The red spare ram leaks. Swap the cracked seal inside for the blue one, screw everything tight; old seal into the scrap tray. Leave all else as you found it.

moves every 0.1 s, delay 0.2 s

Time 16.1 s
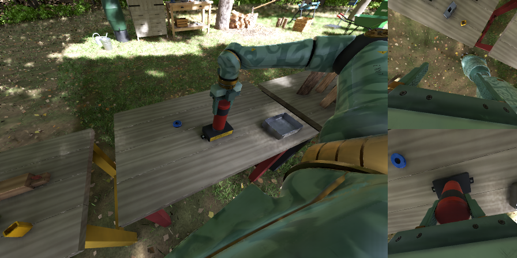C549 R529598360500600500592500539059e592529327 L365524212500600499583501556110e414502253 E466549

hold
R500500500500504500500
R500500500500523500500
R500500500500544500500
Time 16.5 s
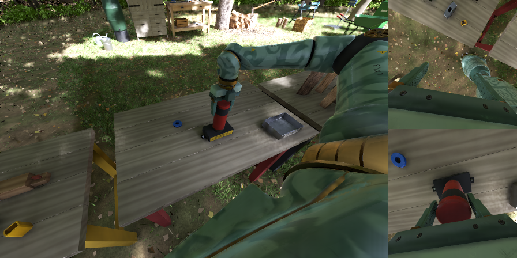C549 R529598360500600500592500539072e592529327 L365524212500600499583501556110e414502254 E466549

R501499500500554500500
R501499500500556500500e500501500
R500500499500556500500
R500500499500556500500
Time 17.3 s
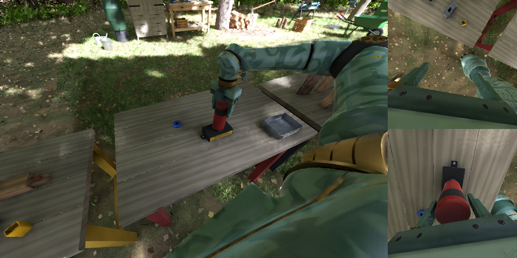C549 R529599360500600500550500414072e592532327 L365525213500600499583501556110e414502254 E466549

R500500500500556500500
R500500499501556500500
R500500499501556500500
R500499500500556500500
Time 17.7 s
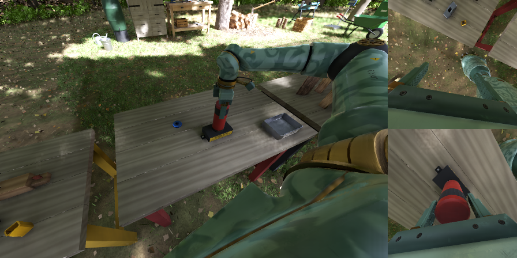C549 R529599361500600500482500402072e592533327 L365525213500600499583501556110e414503254 E466549

R501499500500557500500
R501500500500557500500e499500501
R500500499500556500500
R500499500501556499500
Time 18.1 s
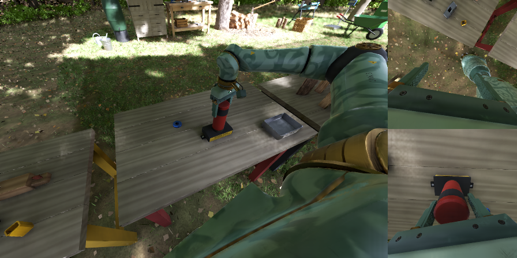C549 R529599361500600500416500446072e593535327 L365525213500600499583501556110e414503254 E466549

R500499499500556499500
R500499499500556500500
R500500500500556500500
R501500500500553500474
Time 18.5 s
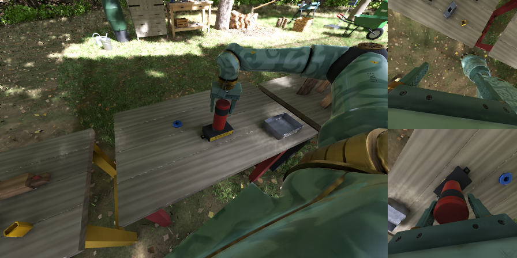C549 R529598360500600500406500534072e593535327 L365524213500600499583501556110e414502254 E466549

R501500500500534500500
R500499499
hold
R499499500500496499500
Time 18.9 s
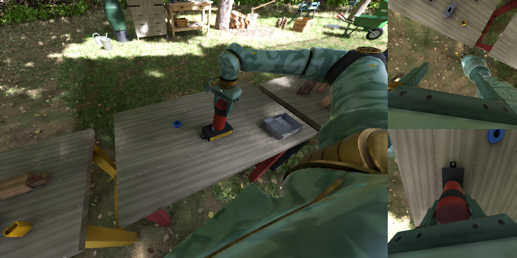C549 R529598360500600500441500581059e593536327 L365524213500600499583501556110e414502254 E466549

R499499500500477499500e498495501
R499499500500456500500
R499499500500444500500
R499499500500442500500
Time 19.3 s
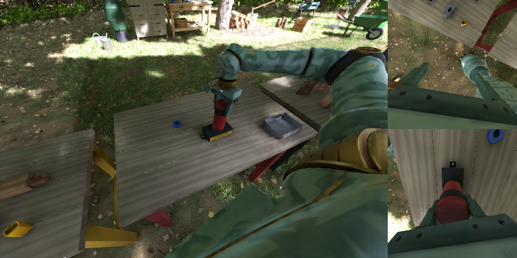C549 R529599360500600500427500568059e593536327 L365525213500600499583501556110e414503254 E466549

R499499500500442500500
R499499500500442500500
R499499500500442500500e498494501
R499499500499442500500
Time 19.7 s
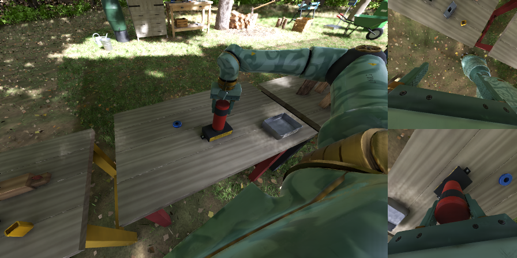C549 R529599360500600500400500493059e593535327 L365525213500600499583501556110e414503254 E466549

R499499500499443500500
R499499500500443500500
R499499500500442500500
R498499500500442500500
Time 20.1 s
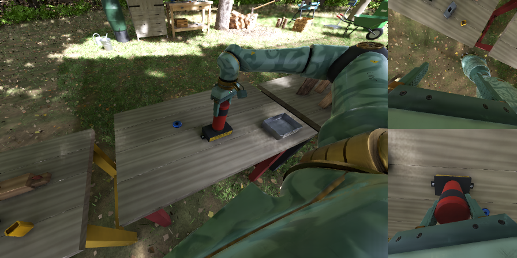C549 R529599360500600500430500429059e593534327 L365525213500600499583501556110e414503254 E466549

R498499500499442500500e497494502
R498499500499442500500
R498499499499442500500
R499499499499442500500
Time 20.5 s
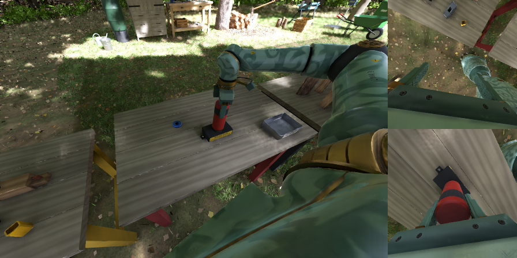C549 R529599361500600500515500401059e592532327 L365525213500600499583501556110e414503254 E466549

R499499499499442500500
R498500499499442500500e498494501
R498500499499442500500
R498500499499442500500
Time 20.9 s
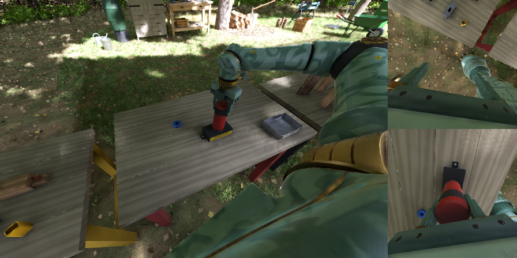C549 R529598360500600501577500436059e592532327 L365525213500600499583501556110e414502254 E466549

R499500499499443500500
R499500499499446500500
R499500499499465500500
R499500499499486500500
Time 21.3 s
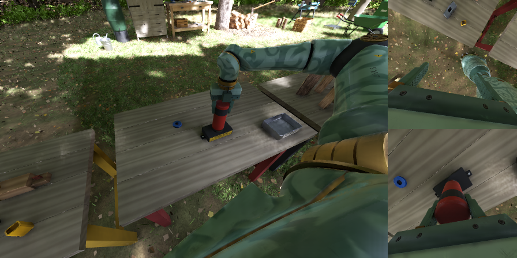C549 R529599361500600501598500522059e592530327 L365525213500600499583501556110e414503254 E466549

hold
hold
R499500499499499500513
hold
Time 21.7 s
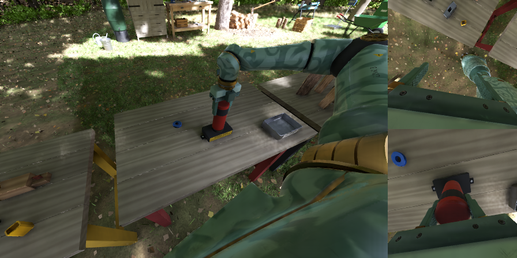C549 R529599361500600500591500542059e592530327 L365525213500600499583501556110e414503254 E466549

hold
hold
R500499499500504500500
R500499499500523499500
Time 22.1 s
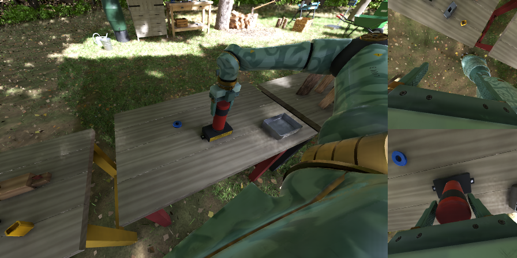C549 R529599361500600500591500542072e592530327 L365525213500600499583501556110e414503254 E466549

R500500500500543499500e500499501
R501500500500554500500
R501499500501556500500
R501499499501557500500
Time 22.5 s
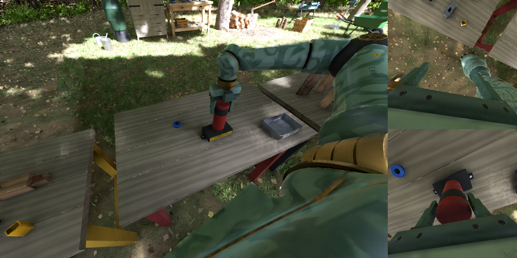C549 R529599360501600500599499512072e591530328 L365525213500600499583501556110e414503254 E466549

R500499500501557500500
R500500499500557500500
R500500499500556500500e500500501
R500500500500556500500
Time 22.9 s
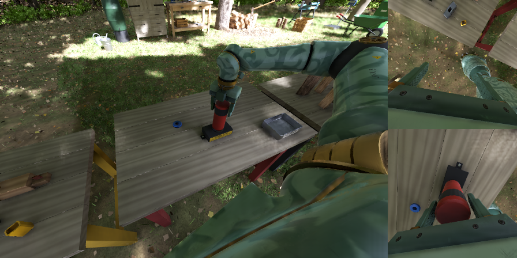C549 R529599361500600500569500428072e592532327 L365525213500600499583501556110e414503254 E466549

R500499500500557500500
R500499500500557500500
R500499499501557500500
R500500499501556499500
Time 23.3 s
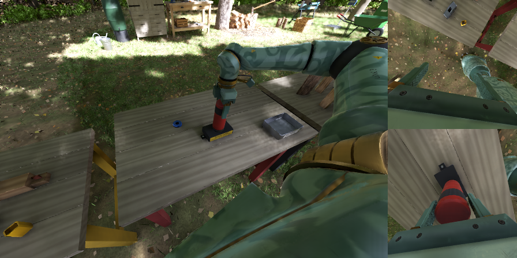C549 R529598360500600500494500400072e593532327 L365524213500600499583501556110e414502254 E466549

R500500499500556499500
R500499500500557500500e500500500
R501499500500557500500
R501499500501557500500
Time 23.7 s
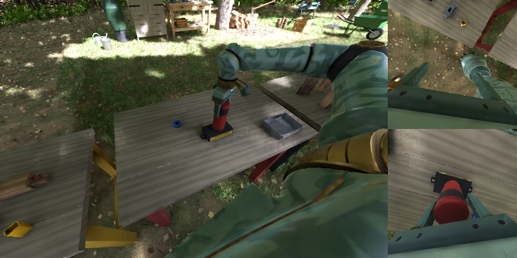C549 R529598360501600500430500428072e592534327 L365524213500600499583501556110e414502254 E466549

R500500500501557500500
R500500500500556500500
R500500499500556500500
R500500499500557500500e500500500
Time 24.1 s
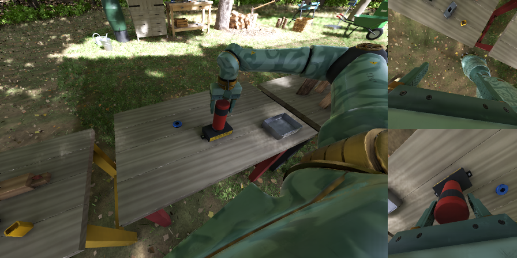C549 R529598360500600500400500503072e593535327 L365525213500600499583501556110e414503254 E466549

R500499500500553500474
R500499500500534500500
hold
hold
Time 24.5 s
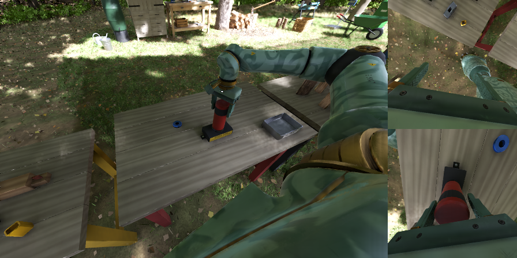C549 R529599360500600500433500574061e593536327 L365525213500600499583501556110e414503254 E466549

R500500500500496500500
R500500500500477500500
R500500500500456500500
R500500500500445500500
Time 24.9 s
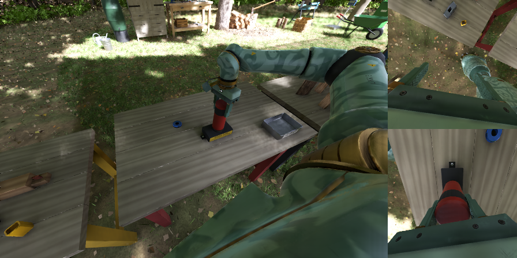C549 R529599360500600500438500578059e593536327 L365525213500600499583501556110e414503254 E466549

R500500500500443500500
R499500501500443500500
R499500501500443500500e497494502
R499500501500442500500
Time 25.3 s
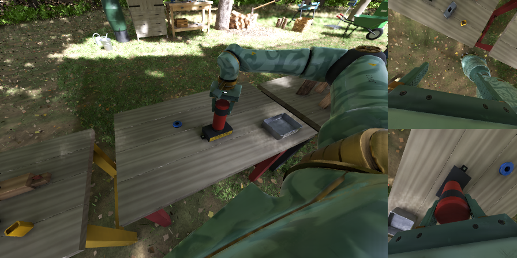C549 R529599360500600500401500512059e593536327 L365525213500600499583501556110e414503254 E466549

R499500501500442500500
R499500500500443500500
R499500500500443500500
R498500500500443500500
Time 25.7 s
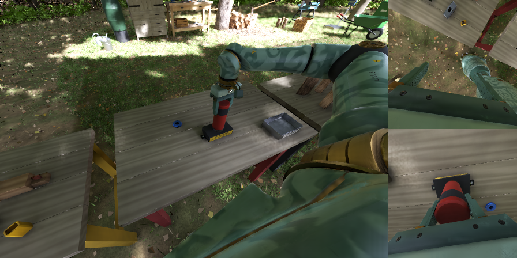C549 R529598360500600500418500443059e593534327 L365524213500600499583501556110e414502254 E466549

R498500500500443500500e498494501
R498500500499443500500
R498500500499442500500
R498500499499442500500
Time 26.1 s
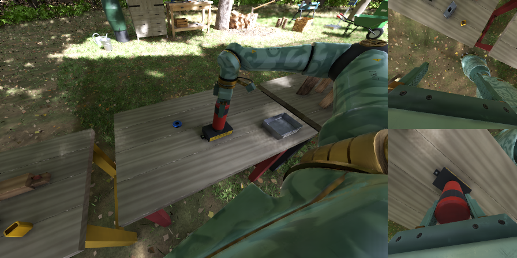C549 R529598360500600500495500400059e592532327 L365525213500600499583501556110e414503254 E466549

R498500499499443500500
R498500499499443500500
R498500499499443500500
R498500499499443500500e497494501 Le500500500
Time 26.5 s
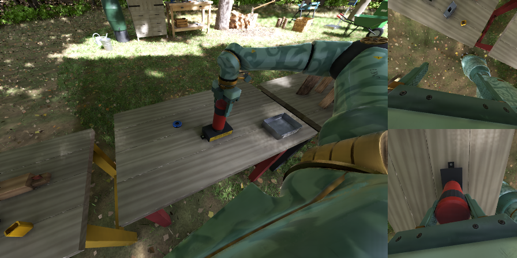C549 R529598361500600501563500422059e592532327 L365525213500600499583501556110e414503254 E466549

R498500498499443500500
R498500498499442500500
R499500498499446500500
R499500498499466500500
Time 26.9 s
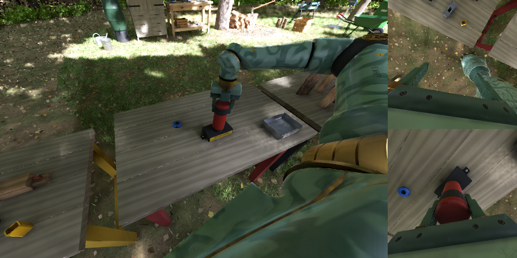C549 R529598361500600501600500503059e592530327 L365525213500600499583501556110e414503254 E466549

R499500498499487499500
hold
hold
R499500498499500500513
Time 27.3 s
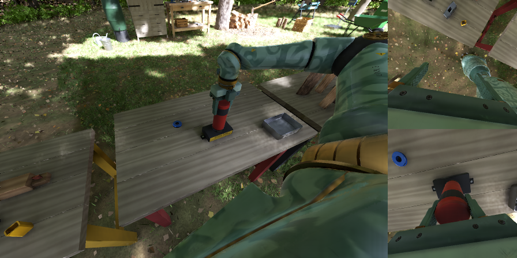C549 R529598361500600500590500543059e592530327 L365525213500600499583501556110e414503254 E466549

hold
hold
hold
R501500500500503500500
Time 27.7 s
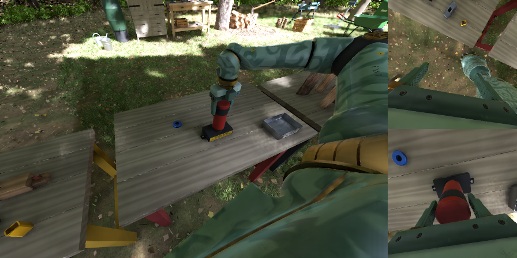C549 R529598360500600500590500543072e592530327 L365525213500600499583501556110e414503254 E466549

R501500500500522499500
R500500500500544499500
R500499499501555500500e500501501
R500499499501557500500
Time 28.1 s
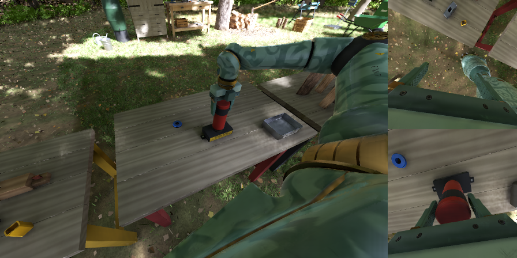C549 R529598360500600500595500531072e592530327 L365525213500600499583501556110e414503254 E466549

R500499500500557500500
R501500500500557500500
R501500500501557500500
R500500499500557500500
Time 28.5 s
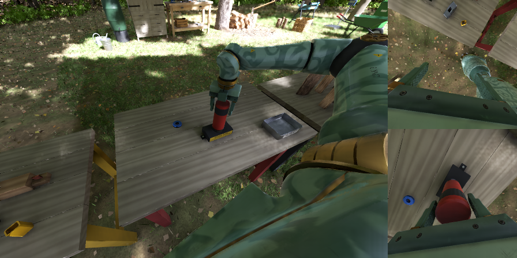C549 R529598360500600500588500453072e592531327 L365525213500600499583501556110e414503254 E466549

R500499499500557500500e501500500
R500500500500556500500
R500499500501556500500
R500500500500557499500
